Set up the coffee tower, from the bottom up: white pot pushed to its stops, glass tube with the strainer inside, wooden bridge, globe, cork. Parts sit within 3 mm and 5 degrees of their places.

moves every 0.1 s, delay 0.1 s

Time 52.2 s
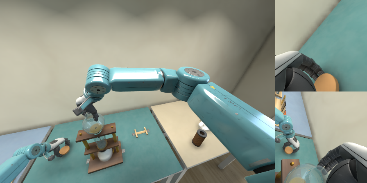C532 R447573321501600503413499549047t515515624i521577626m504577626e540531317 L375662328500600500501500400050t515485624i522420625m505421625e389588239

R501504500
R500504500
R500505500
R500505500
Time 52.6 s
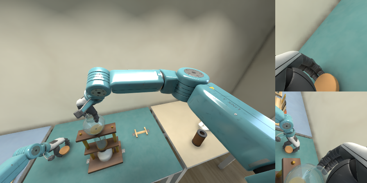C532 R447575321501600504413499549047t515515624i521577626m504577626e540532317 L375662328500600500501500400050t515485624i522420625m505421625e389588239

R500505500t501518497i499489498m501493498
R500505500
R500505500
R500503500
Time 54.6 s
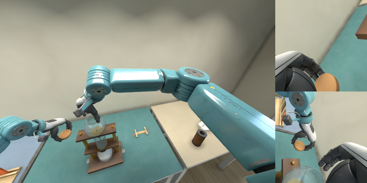C532 R447574321501600504413499549067t515506624i521588626m504588625e541531317 L397614326500600500490500400050t516485625i522420625m505421625e376574233

R545489502499500500500e542493503 L528449498500504500500
R551493502 L529450497500504500500
R553497502498500500500 L530451497500503499500
R553503502 L532453497499503499500
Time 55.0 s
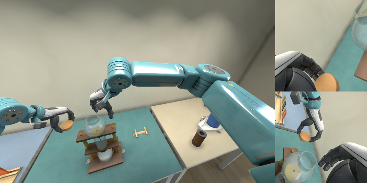C532 R465568322501600504413499549067t515506624i521588626m504588625e558530319 L410591325500600500485500401050t516485624i522420625m505421625e377569241

R553506502 L535455497499504500500
R552510501499500500500 L540460496500504500500
R551514501498500500500 L545467495500503500500
R549517502 L549482496500503500500
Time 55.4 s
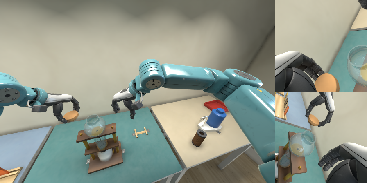C532 R487570322500600502413499549067t515506624i521588626m504588625e580534315 L425572324500600500480500402050t516485624i522420625m505421625e381562252

R546517502e547508477 L549497497499503500500
R537514502499500500500e537506479 L540507497499503500500
R527510502 L527509498e510504511
R514505501 L513506499
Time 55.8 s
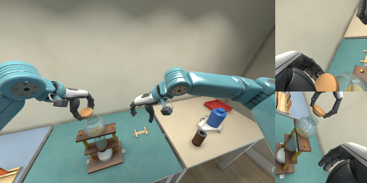C532 R504576323500600501413499549067t515506624i521588626m504588625e599537306 L442568322500600499477499403050t516485624i522420625m505421625e389561263

hold
hold
R500500501
hold
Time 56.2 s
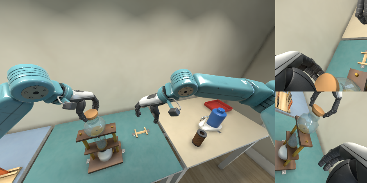C532 R509577323500600501413500549067t515506624i521588626m504588625e603538304 L447569321500600499476499403050t516485624i522420625m505421625e391561264

L500501500501501500500
L500504500
L500505500501500500500
L500506500
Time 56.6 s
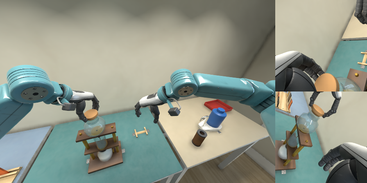C532 R509577323500600500413500549067t515506624i521588626m504588625e603538304 L447570322500600500475500403050t516485624i522420625m505421625e390561264

L500506500
L500506500
L500506500
L500506500
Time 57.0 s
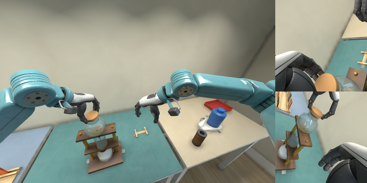C532 R509577323500600500413500549067t515506624i521588626m504588625e603538304 L447572322500600500475500403050t516485624i522420625m505421625e390563263

L500504500
L500502500
hold
hold
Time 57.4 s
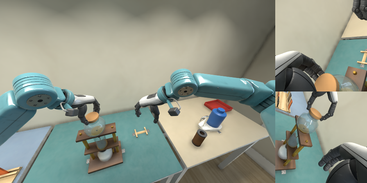C532 R509577323500600500413500549067t515506624i521588626m504588625e602538304 L447574322500600500475500403050t516485624i522420625m505421625e390564262

Lt500486498i499509499m500505499
Lt500495500i500503500m500502500
Lt500501500i500499500m500499500
Lt500501500i500499500m500499500
Lt500501500i500498500m500498500
Lt500502500i500498500m500498500
Lt500506500i500494500m500494500
Lt500509500i500492500m500492500
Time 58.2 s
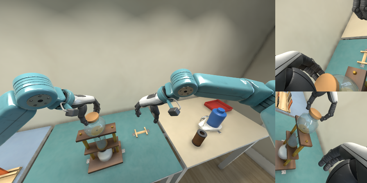C532 R509577323500600500413500549067t515506624i521588626m504588625e602538304 L447574322500600500475500403056t516488625i522417626m504418626e390564262

Lt500507500i500494500
hold
L499499499t499501500
L496493497
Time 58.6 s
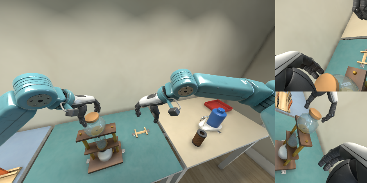C532 R509577323500600500413500549067t515506624i521588626m504588625e602538304 L447574322500600500475500403070t516496625i522410626m504411626e390564262

L492485493
L483481484
L474482476
L467484471
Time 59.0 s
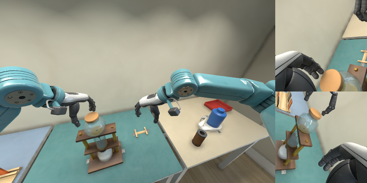C532 R509577323500600500413500549067t515506624i521588626m504588625e602538303 L442568317500600501475501403071t515496625i522410626m504411626e387561260

L465487469
L467490470500500501500
L470492472
L476494478
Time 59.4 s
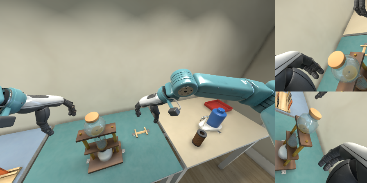C532 R509577323500600500413500549067t515506624i521588626m504588625e603538304 L429563305499600501475501403071t515496625i522410626m504411626e377559248

L483497485
L491499492
hold
hold
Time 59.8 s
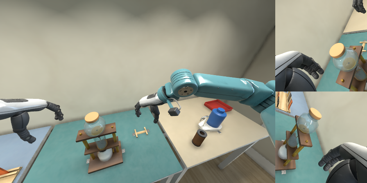C532 R509577323500600500413500549067t515506624i521588626m504588625e603538304 L422562299499600501475501403071t515496625i522410626m504411626e372558238

hold
hold
hold
hold
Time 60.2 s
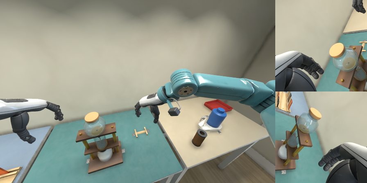C532 R509577323500600500413500549067t515506624i521588626m504588625e603538304 L422562299499600501475501403071t515496625i522410626m504411626e372557238

hold
hold
hold
hold
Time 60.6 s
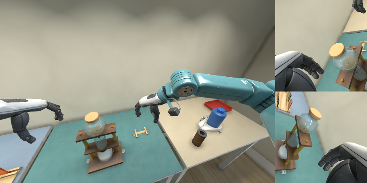C532 R509577323500600500413500549067t515506624i521588626m504588625e602538304 L422562299499600501475501403071t515496625i522410626m504411626e372557238

done
